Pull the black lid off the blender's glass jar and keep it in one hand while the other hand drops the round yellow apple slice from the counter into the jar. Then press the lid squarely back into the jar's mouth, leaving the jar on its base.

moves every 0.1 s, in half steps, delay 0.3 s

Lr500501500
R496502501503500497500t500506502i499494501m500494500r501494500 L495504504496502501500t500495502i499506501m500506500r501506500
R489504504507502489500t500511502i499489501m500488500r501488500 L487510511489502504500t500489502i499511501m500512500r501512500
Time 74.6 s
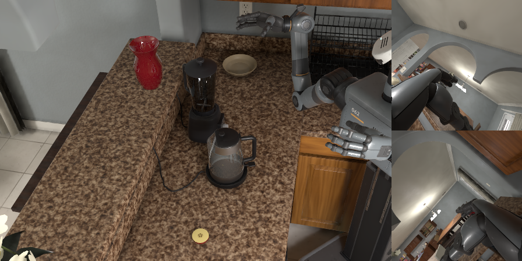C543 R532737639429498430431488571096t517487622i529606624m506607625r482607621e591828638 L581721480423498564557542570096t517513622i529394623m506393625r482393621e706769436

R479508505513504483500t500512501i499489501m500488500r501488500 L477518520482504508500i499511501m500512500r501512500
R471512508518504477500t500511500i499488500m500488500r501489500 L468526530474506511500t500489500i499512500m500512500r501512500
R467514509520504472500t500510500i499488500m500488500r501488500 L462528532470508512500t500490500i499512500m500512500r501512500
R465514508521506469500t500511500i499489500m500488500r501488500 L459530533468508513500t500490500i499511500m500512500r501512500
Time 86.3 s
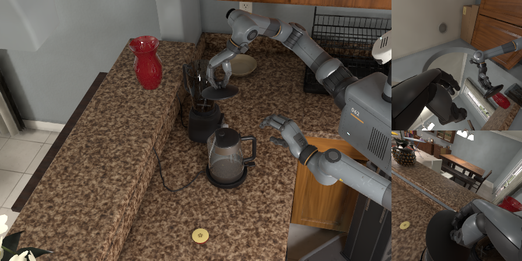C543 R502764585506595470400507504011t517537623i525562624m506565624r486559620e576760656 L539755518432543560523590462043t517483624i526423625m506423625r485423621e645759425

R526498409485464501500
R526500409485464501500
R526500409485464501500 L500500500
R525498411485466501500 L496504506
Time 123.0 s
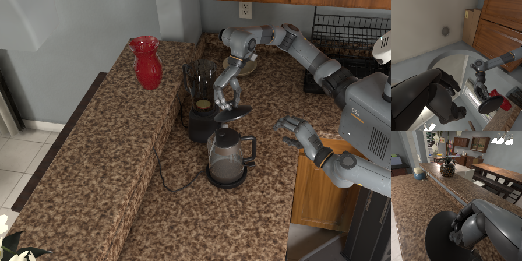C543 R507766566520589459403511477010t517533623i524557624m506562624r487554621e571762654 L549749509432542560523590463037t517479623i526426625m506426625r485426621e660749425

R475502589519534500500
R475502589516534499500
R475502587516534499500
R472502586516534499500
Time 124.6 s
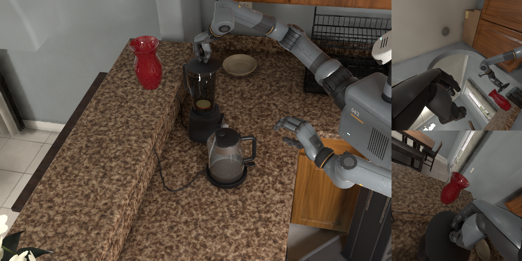C543 R483770644500600497432502574010t517533623i524557624m506562624r487554621e575760655 L549749509432542560523590463037t517479623i526426625m506426625r485426621e660749426

R494534515504506499500
R498528505
Rt501515495i499491497m500492496
hold
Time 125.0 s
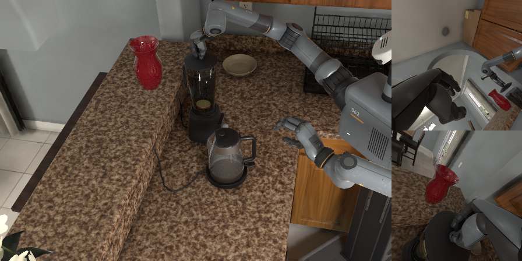C543 R480775654501600504442497581010t517533623i524557624m506562624r487554621e575760655 L549749509433542560523590463037t517479623i526426625m506426625r485426621e660749426

hold
hold
hold
R500504500501500502500
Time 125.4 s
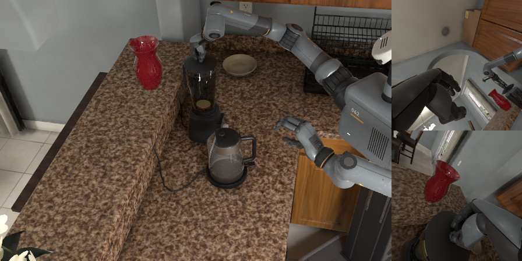C543 R480778654501600504442497582010t517533623i524557624m506562624r487554621e575761656 L549749509433542560523590463037t517479623i526426625m506426625r485426621e660749426

R500508500
R500510500
R500508500498500501500
R500510500
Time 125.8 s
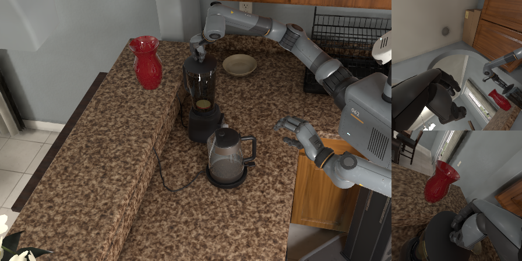C543 R480779654500600504442497582010t517533623i524557624m506562624r487554621e575761656 L549749509433542560523590463037t517479623i526426625m506426625r485426621e660749426

R502510499
R502510499
R500510500
R500512500
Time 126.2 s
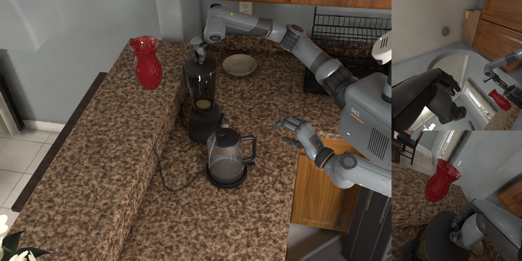C543 R480781654500600503442497582010t517533623i524557624m506562624r487554621e576763657 L549749509433542560523590463037t517479623i526426625m506426625r485426621e660749426

R502512499
R502510499
R500510500
R500516500
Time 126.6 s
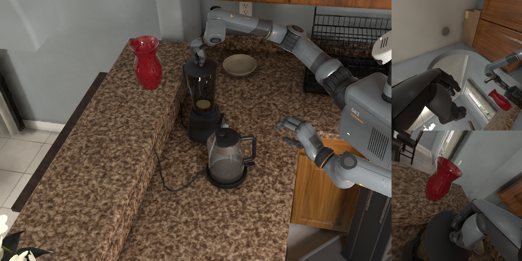C543 R480784654500600503442497582010t517533623i524557624m506562624r487554621e576764657 L549749509433542560523590463037t517479623i526426625m506426625r485426621e659749425

R500518500
R498520501
R499524503 L496500501
R499528503
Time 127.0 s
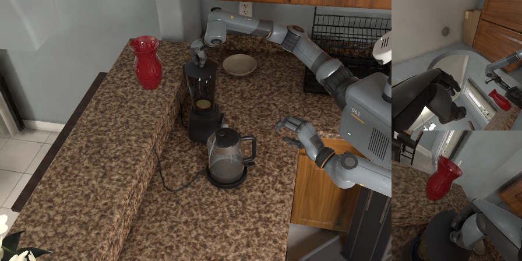C543 R481785654499600503442497582010t517533623i524557624m506562624r487554621e577764657 L549749509432542560523590463037t517479623i526426625m506426625r485426621e659749426

R497532503t502515495i499489496m500495498
R494504502499500498500
R495504504
hold
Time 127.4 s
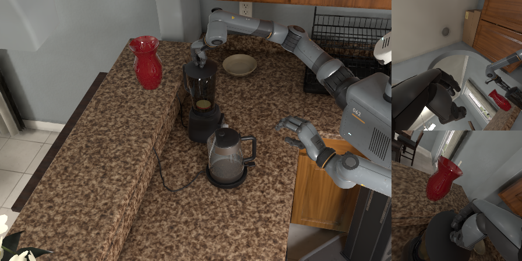C543 R481785653498600503442496582010t517534622i524558624m506562624r487554621e577764657 L550749509432542561522590463037t517479623i526426625m506426625r485426621e659749425

hold
hold
hold
R499502503501502497500
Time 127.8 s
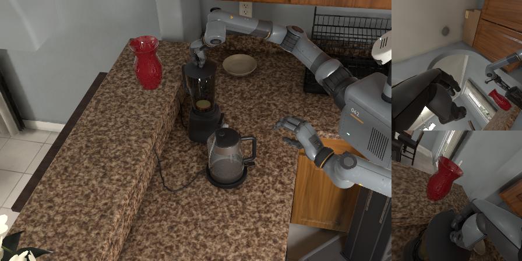C543 R480785653499600503442497581010t516534622i524557624m506562624r487554621e577764657 L549749509432542560523590463037t517479623i526426625m506426625r485426621e659749426

R499500503
hold
R501498502
hold
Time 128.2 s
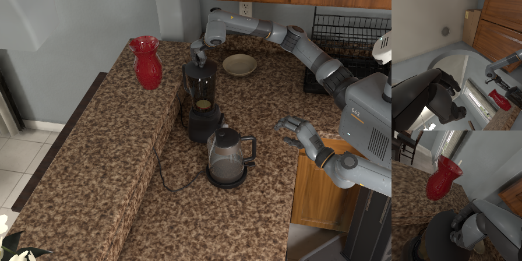C543 R480785654500600503443497582010t516534622i524557624m506562624r487554621e576764657 L549749509432542560523590463037t517479623i526426625m506426625r485426621e659749426

hold
Rt502511497i499492498m500496499
Rt501504499i500497499m500498499
Rt500499500i500501500m500501500r500501500
Rt500499500i500502500m500502500r500502500
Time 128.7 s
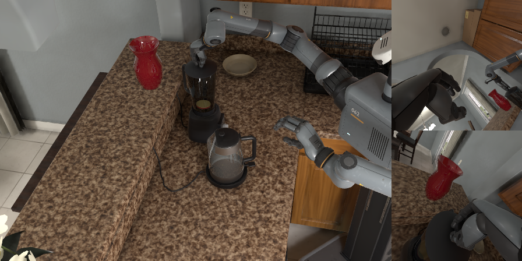C543 R480785654500600503443497582012t517532623i524558625m506563624r487554621e576764657 L549749509433542560523590463037t517479623i526426625m506426625r485426621e659749426

Rt500499500i500502500m500502500r500503500
Rt500498500i500502500m500503500r500503500
Rt500494500i501507500m500505500r499507500
Rt500487500i502517499m500511500r499515500
Rt500483500i502517500m500513500r498520500
Rt500489501m500509500
Rr499509500
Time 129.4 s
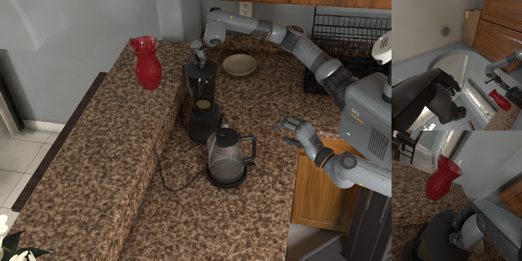C543 R480785654500600503443497582018t517529623i525561625m506567625r486558621e576764657 L549749509433542561523590463037t517479623i526426625m506426625r485426621e659749426

hold
Rt500501500
hold
R500496500
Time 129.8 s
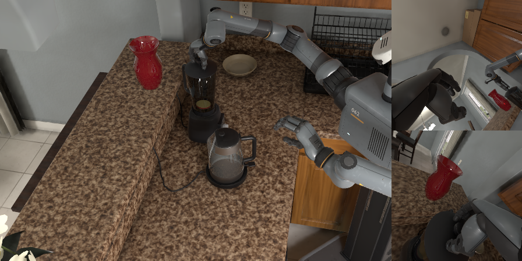C543 R480785654500600503443497582048t516514624i526578625m506579625r485578621e576764657 L549749509433542561523590463037t517479623i526426625m506426625r485426621e659749426

R502478499
R503458497501500502500
R516438490504500507500
R531430485507500514500
R547440477512500523500
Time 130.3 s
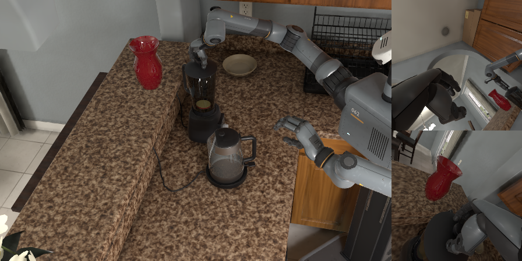C543 R480781654500600503443497582047t517515624i526578625m506579625r485579621e576762656 L549749509433542560523590463037t517479623i526426625m506426625r485426621e659749426

R558456472514500529500
R560464473515500531500e546526522
R557470474514500527500
R543478477511500520500
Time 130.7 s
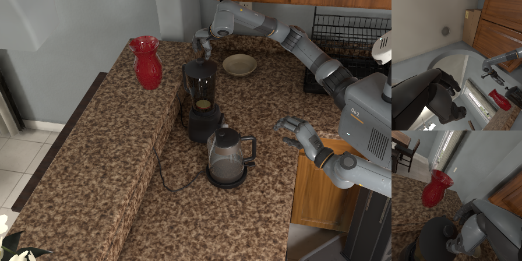C543 R487768650486598510444484581047t517515624i526578625m506579625r485579621e580768659 L549749509433542561523590463037t517479623i526426625m506426625r485426621e659749426

R528484484509500514500
R512494492
hold
hold
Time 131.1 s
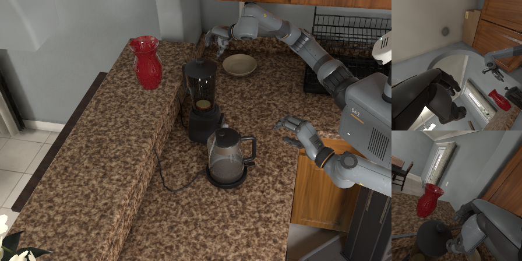C543 R498762645468593519449466579047t517515624i526578625m506579625r485579621e587772662 L549749509433542561523590463037t517479623i526426625m506426625r485426621e659749426

hold
hold
hold
hold
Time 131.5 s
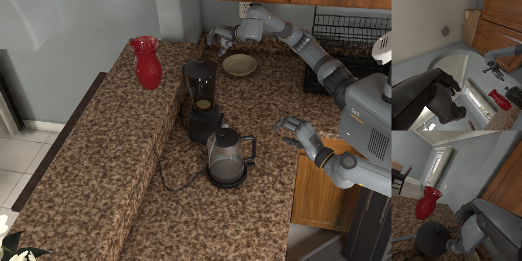C543 R498761645467592521449464578047t517515624i526578625m506579625r485579621e587772662 L549749509433542560523590463037t517479623i526426625m506426625r485426621e659749426

R501500497
hold
hold
hold
hold
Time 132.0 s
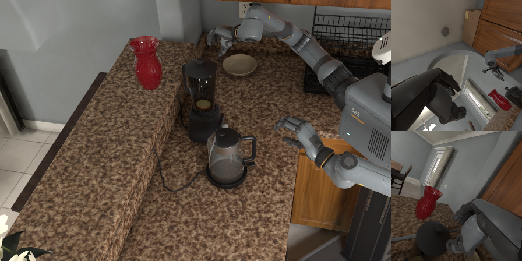C543 R499761645467592521449464578047t517515624i526578625m506579625r485579621e587772662 L549749509432542560523590463037t517479623i526426625m506426625r485426621e659749426

hold
hold
hold
hold
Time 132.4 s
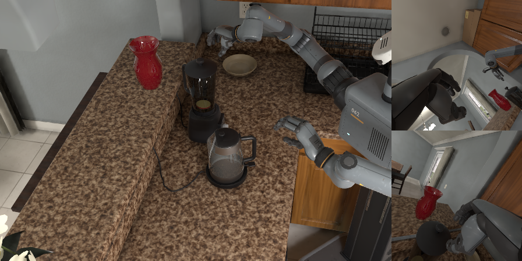C543 R499761645467592521449464578047t517515624i526578625m506579625r485579621e587772662 L549749509432542560523590463037t517479623i526426625m506426625r485426621e659749426

hold
hold
hold
hold
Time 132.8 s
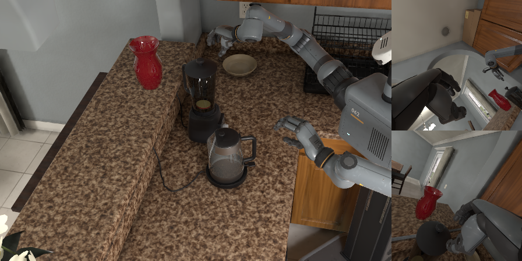C543 R499761645467592521449464578047t517515624i526578625m506579625r485579621e587772662 L549749509433542560523590463037t517479623i526426625m506426625r485426621e659749426

done
